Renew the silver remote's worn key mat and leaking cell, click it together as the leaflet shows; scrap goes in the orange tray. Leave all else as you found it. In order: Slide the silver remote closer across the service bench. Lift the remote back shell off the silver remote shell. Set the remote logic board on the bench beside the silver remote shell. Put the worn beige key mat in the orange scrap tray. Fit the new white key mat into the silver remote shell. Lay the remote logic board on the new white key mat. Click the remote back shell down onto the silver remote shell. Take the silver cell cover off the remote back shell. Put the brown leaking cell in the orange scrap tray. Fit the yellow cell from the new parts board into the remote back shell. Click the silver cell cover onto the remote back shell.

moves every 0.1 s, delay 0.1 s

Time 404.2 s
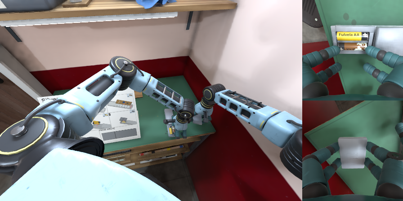C551 R569642333500600500403500524043t518471630i519530631m481530631r481471631e586562262 L539654320499600501495499600040t519528612i519472612m481472612r481528612e474561331 E531550

Li500499501
Lt500497497i500503497m500503497r500497497
hold
hold
Li500503499m500503499r500497499
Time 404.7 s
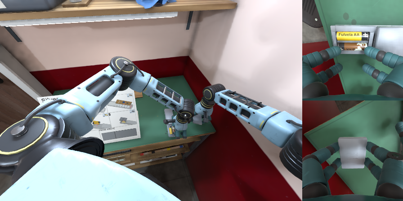C551 R569643333500600500403500524043t518471630i519530631m481530631r481471631e586562262 L539654320499600500495500600035t519526610i519474610m481474610r481526610e474561330 E531550

Lt500498499
Lt500497499i500504498m500503499r500497499
L499501499
L499497499
L499491499
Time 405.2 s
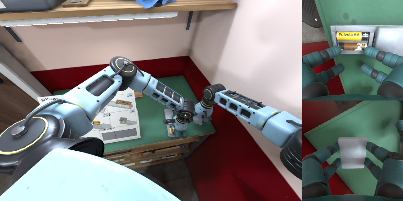C551 R569643333500600500403500524043t518471630i519530631m481530631r481471631e586562262 L539654320499600500495500600035t519526610i519474610m481477609r481523609e473561330 E531550

L499482499500501499500
L498475501
L494473509499504500500
L489476518499507500500
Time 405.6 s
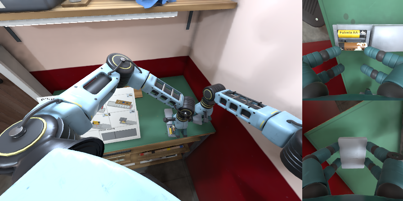C551 R569643333500600500403500524043t518471630i519530631m481530631r481471631e586562262 L538649320500600500496500600035t519526610i519474610m481478609r481522609e472558331 E531550

L485481528499510500500
L482487533499512500500
L481490535499513500500
L480492535499513500500
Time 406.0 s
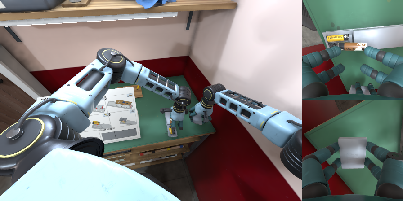C551 R569643333500600500403500524043t518471630i519530631m481530631r481471631e586562262 L534643329500600499507501600035t519526610i519474610m481478609r481522609e465555333 E531550

L479492535499513500500
L478493535499513500500
L477493535499514500500
L477493535499514499500
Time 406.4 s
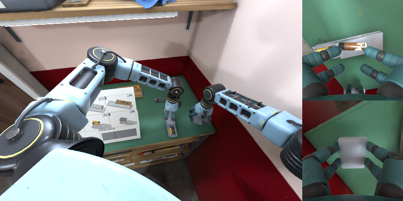C551 R569643333500600500403500524043t518471630i519530631m481530631r481471631e586562262 L527641341500600497521502598035t519526610i519474610m481478609r481522609e458554334 E531550

L476493533499514499500
R500499498 L475494533499514499500
L474494531499514500500
L472494531499514500500
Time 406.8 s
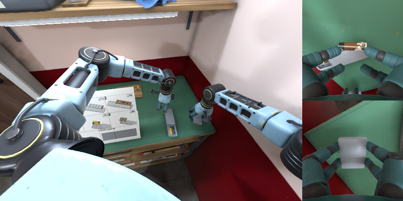C551 R569643332500600500403500524043t518471630i519530631m481530631r481471631e586562262 L520639352501600496537504593035t519526610i519474610m481478609r481522609e452554334 E531550

L471494529499514499500
L470494528499514499500e485499499
L469495527499514499500e487499499
Rt500527492i500455475 L468495526499514499500e486499498
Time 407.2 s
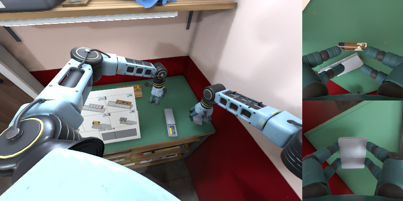C551 R569642332500600500403500524043t518471630i519530631m481530631r481471631e586562261 L510637362501600494551505586035t519526610i519474610m481478609r481522609e446554334 E531550

L467495524499515499500e486501498
L465496523499514499500e486502498
L464497520498514499500e486500497
L463497519498514499500e485502496
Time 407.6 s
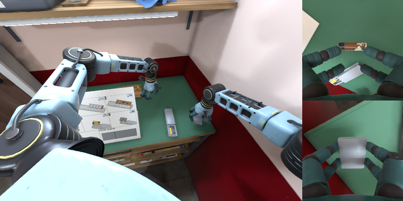C551 R569642332500600500403500524043t518470630i519529631m481529631r481470631e586562261 L500636370502600492564505576035t519526610i519474610m481478609r481522609e441553333 E531550

L462497516498514498500e484500496
L461498514499514498500e483503496
L460499512499513499500e483503495
L459499510499512499500e483503495
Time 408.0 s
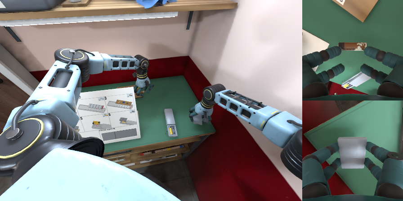C551 R569642332500600500403500524043t518470630i519529631m481529631r481470631e586562261 L487636376502599489576505565035t519526610i519474610m481478609r481522609e435554332 E531550

L459499508499512499500e483500494
L458500506499511499500
L458500504498511499500
L458501502498510499500
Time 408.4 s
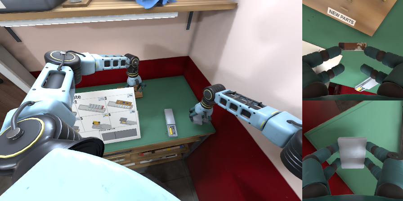C551 R569643332500600500403500524043t518470630i519529631m481529631r481470631e586562261 L474636379502599487584505555035t519526610i519474610m481478609r481522609e429554330 E531550

L458501500498510498500
L458502498498510498500
L458502497499509498500
L458503495499509499500
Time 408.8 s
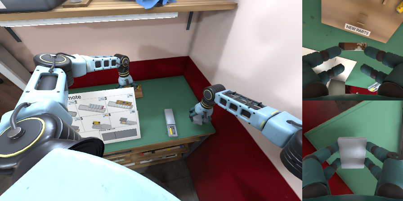C551 R569643332500600500403500524043t518470630i519529631m481529631r481470631e586562261 L461637380503599485589504545035t519526610i519474610m481478609r481522609e422555327 E531550

L458503494499508499500
L458503493498508499500
L458503492498507499500
L458503491498507499500
